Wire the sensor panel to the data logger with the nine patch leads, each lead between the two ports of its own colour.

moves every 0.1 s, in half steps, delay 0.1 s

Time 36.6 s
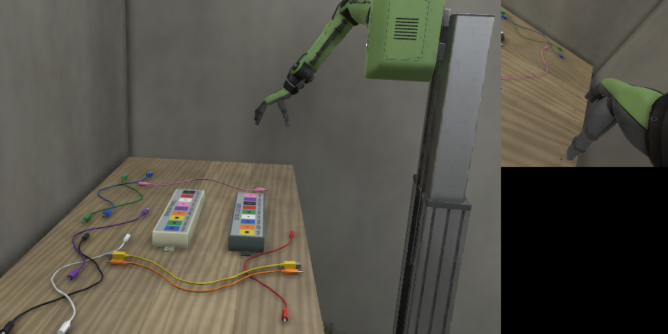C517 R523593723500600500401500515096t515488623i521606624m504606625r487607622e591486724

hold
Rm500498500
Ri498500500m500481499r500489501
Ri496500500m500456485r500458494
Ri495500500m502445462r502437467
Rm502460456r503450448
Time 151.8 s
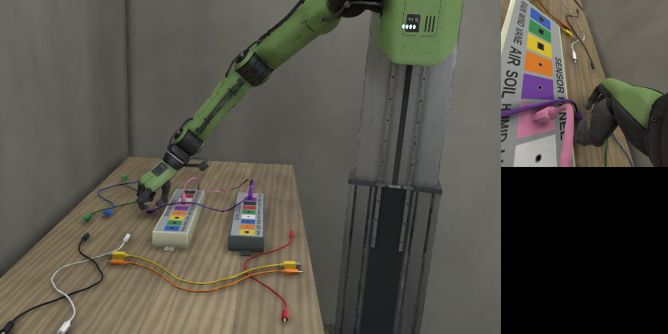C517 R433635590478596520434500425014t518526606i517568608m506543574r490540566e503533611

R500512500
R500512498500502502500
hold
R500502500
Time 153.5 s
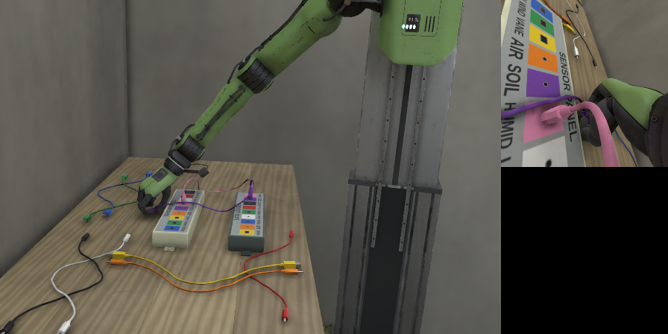C517 R433638590477595520432499426003t518532606i519558607m506543574r490540566e505537608

Rm500500497r500500497
Rt500506498i501492497m500500497r500500497
Ri502492496m500500497r500500497
Rt500507497m500500497r500500497
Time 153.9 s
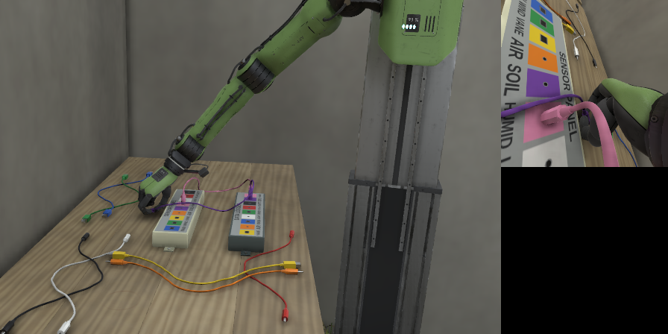C517 R433638590477595520432499426002t518534606i518558608m506543570r490540562e505537608

R502498500500498500500t500509496i502490494m500500497r500501497
R502492502502494500500t501514492i502485490m500500497
R502484502502490500500t502517490i503482487m500500497r500501498
R502478502502484498500t503518490i504481487r500501498
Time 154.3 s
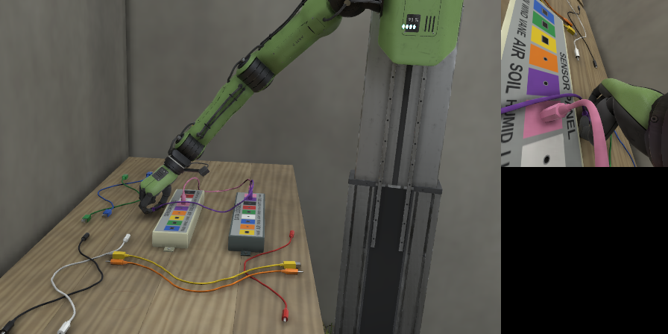C517 R433637590477595520435500424001t517534606i520558608m506543566r490541558e505536609

R504472504502480498500m500501498
R504462504506474498500r500501499
R506454504510468498500m500501499r500501499
R508446506514462496500
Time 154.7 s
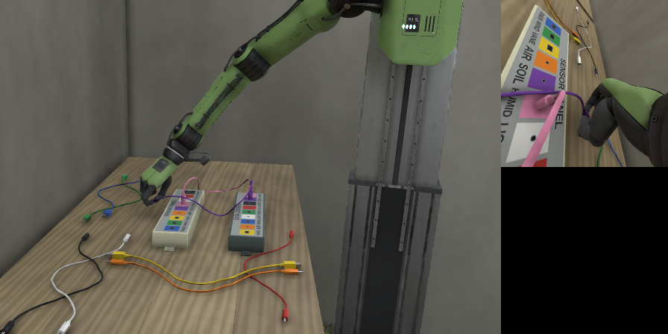C517 R434630591474595519448504414002t517534606i518558609m506544563r490542556e502529614

R508444506520458496500
R506446506522458496500
R506450506522458494500
R506454506520458490500
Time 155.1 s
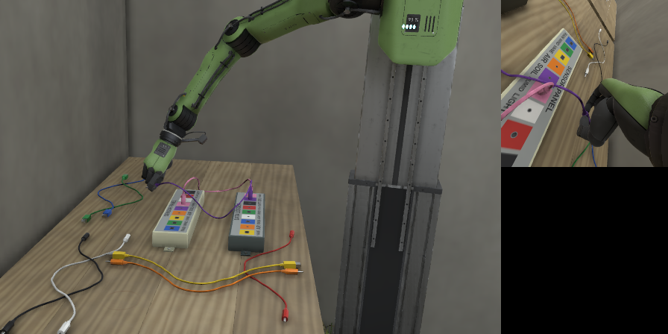C517 R435619592470592524477518404002t517534606i518558609m506545563r490543556e493512617

R506458504514460486500
R502462502508466486500
R496466500504474490500
R494488496508488502500
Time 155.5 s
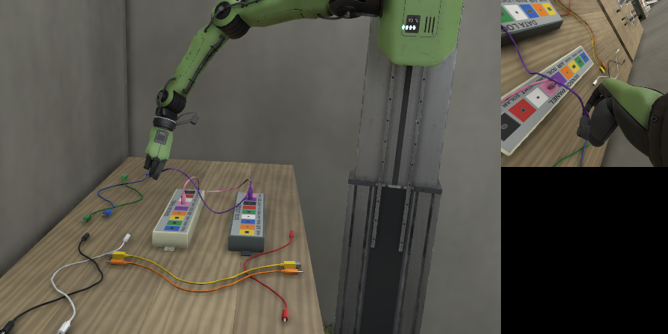C517 R435610593471593525507527404002t518534606i518558609m506545563r490543556e486500612

R494508494512500516500
R494514492514504522500
R496510492514506524500
R500508494514506524500
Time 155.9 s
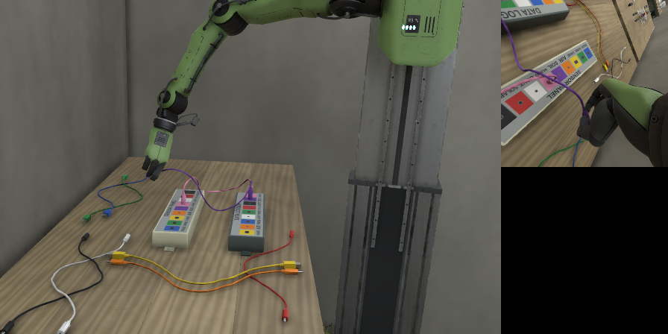C517 R433611592461586532504537407002t518534606i518558609m506545563r490543556e484498610

R502504494514506524500i504480486
R504500496514506524500
R506494498514506524500
R508490498516504524500
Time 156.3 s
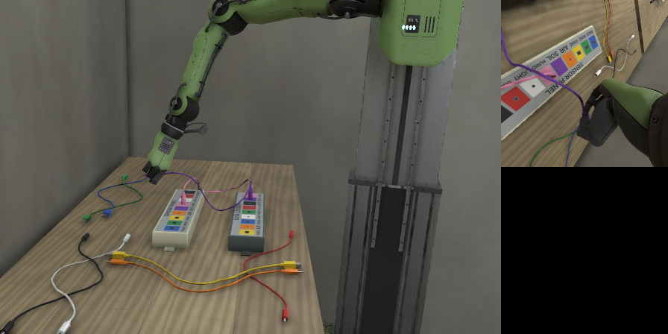C517 R433611592449574544493547412002t518534606i519557609m506545563r490543556e484497609

R510486500516504522500
R512484500518504522500
R514478502518502522500
R516474502522500522500
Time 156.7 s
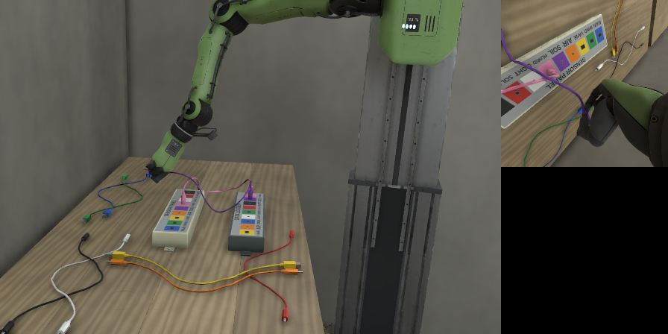C517 R435607592439558553482555419002t518534606i519557609m506545563r490543556e485498610

R516470504526496522500
R516468506532488518500
R514468506538480514500
R514472506540474510500
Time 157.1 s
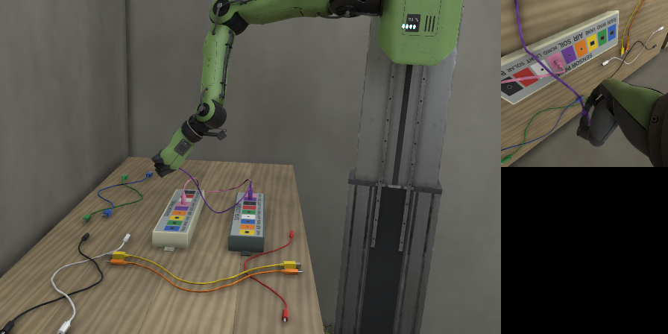C517 R438600593428536559478568430002t518534606i519557609m506545563r490543556e485498610

R514476506540476506500
R510478502538484510500
R508480496532498512500
R508486492524514514500
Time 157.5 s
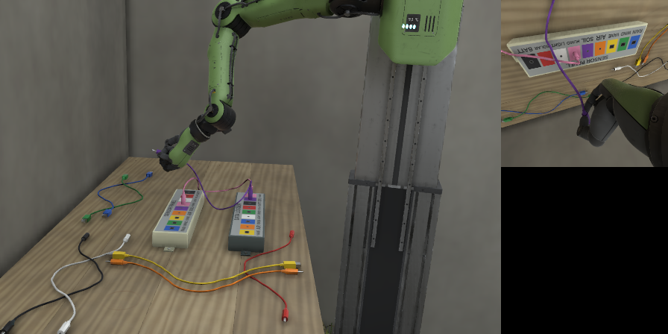C517 R440594593418515556481585450002t518534606i519557609m506545563r490543556e486500612

R508490488520526514500
R510492484522532510500t503518491i504480485
R510490484528532504500
R512488486534530496500
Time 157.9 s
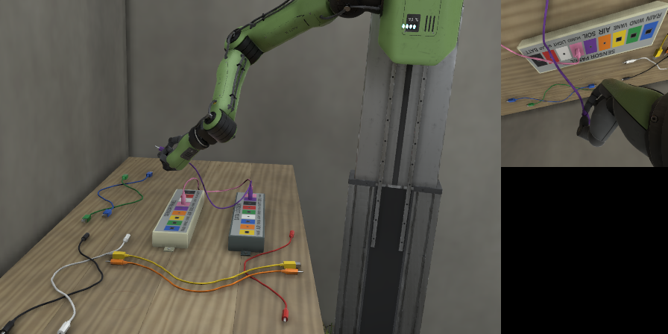C517 R443592591431498572467590471002t518534606i519557609m506545563r490543556e495519615

R514486488536526488500
R514486492538522480500
R516486492538516474500
R516488492536512470500
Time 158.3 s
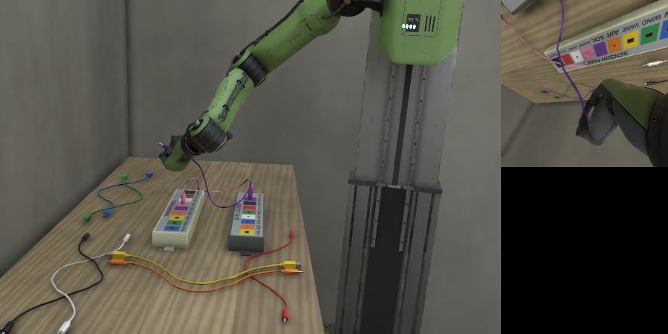C517 R446588589444484581476597502002t519534607i518557609m506545563r490543556e500533605

R514488494534508468500
R514488496532502464500
R514488498530494464500
R516492500526484464500
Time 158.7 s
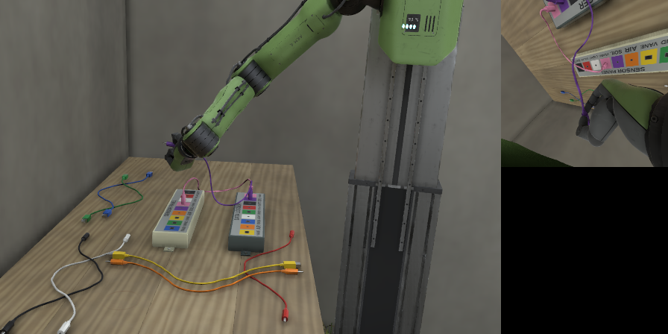C517 R449586587442480579502596526002t519534607i518557609m506545563r490543556e502539597

R514496504522476464500
R512500504520474466500
R512502504520474466500
R510506502522476464500
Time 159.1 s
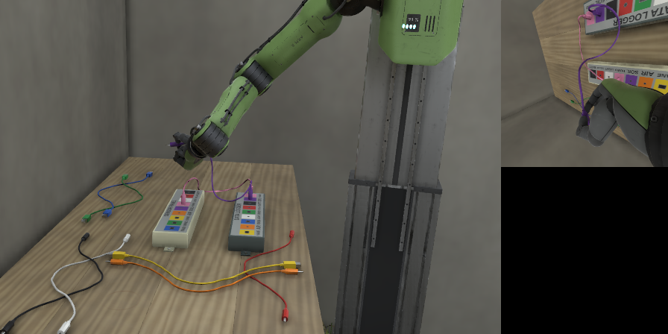C517 R451586587425486564521588543002t519534607i518557609m506545563r490543556e503539601

R508512500522480462500
R508520496522484460500
R506528494522488460500
R504536492522496458500
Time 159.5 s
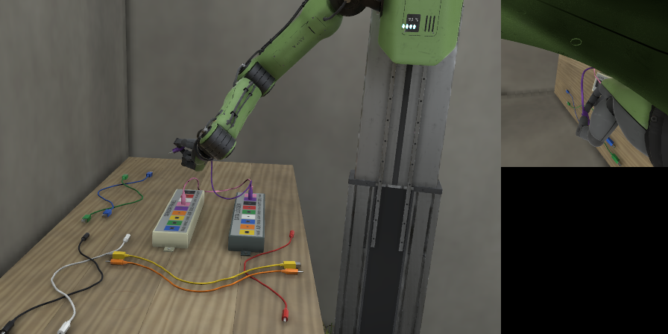C517 R453590587414501552537570560002t519534607i518557609m506545563r490543556e505539603

R502542490520502458500
R500544488516510464500
R500540488512516470500t501519490
R500538492508512476500
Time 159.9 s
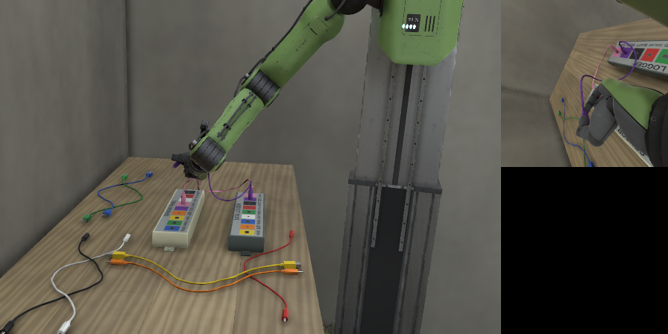C517 R453599585419519556557548566002t519534607i518557609m506545563r490543556e508545594

R500536496502504482500
R500534500496498490500
R502530502494496496500
R502518502496496498500
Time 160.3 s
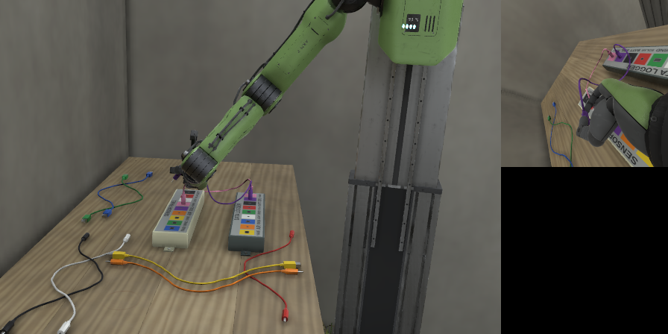C517 R453607585424527559564541565002t518534607i518557609m506545563r490543556e509549586

R500506500
hold
hold
R504506494506492478500
R506512488512484458500
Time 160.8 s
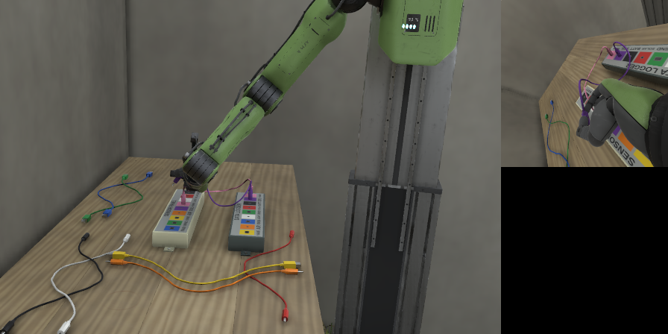C517 R453609585423529557564541565002t518534607i518557609m506545563r490543556e510549586

R506514488514482454500
R506516490512482456500
R504516490508482462500
R504516492506484466500
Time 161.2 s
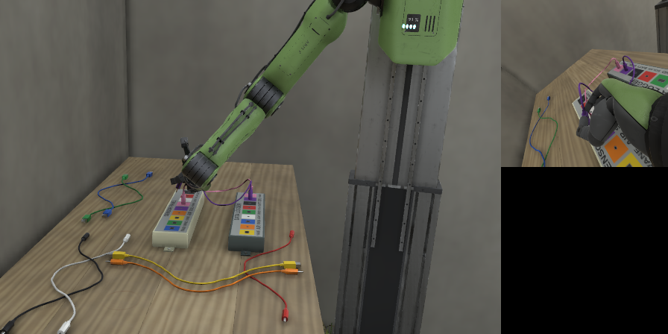C517 R454613582429548551564514576002t518534607i518557609m506545563r490543556e511550583

R504518494504486472500
R502518494504488476500
R502516496502490480500
R502514496500492486500
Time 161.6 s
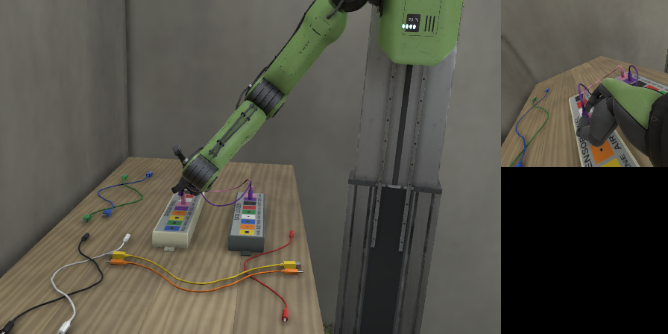C517 R455617580436562545556498583002t518534607i518557609m506545563r490543556e511551581

R500514496498492490500
R500514498498494494500
hold
hold
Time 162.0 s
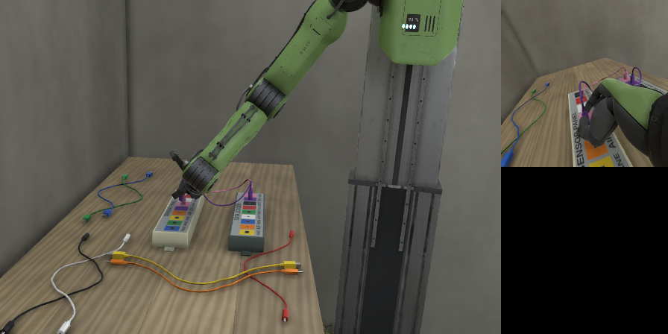C517 R456620580439568541551494586002t518534607i518557609m506545563r490543556e512551581

R500500500
hold
hold
R500504502500502500500
R500506502
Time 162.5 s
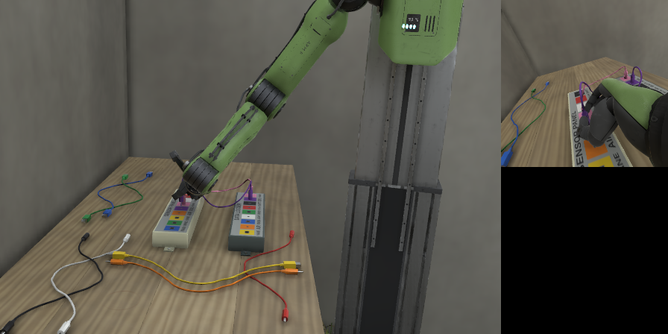C517 R456621580439568541551494586002t518534607i518557609m506545563r490543556e512551580

R502508500500504500500t501518490i505480484
R502510500500504500500
R500510500500504500500
R500508500
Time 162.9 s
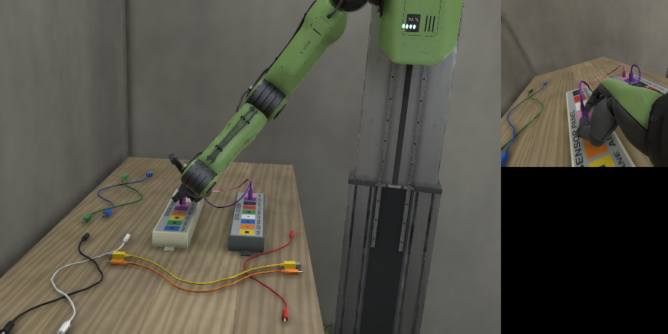C517 R456623580441568543554494584002t518534607i518557609m506545563r490543556e512551578

R500504500500502500500
hold
hold
hold
hold
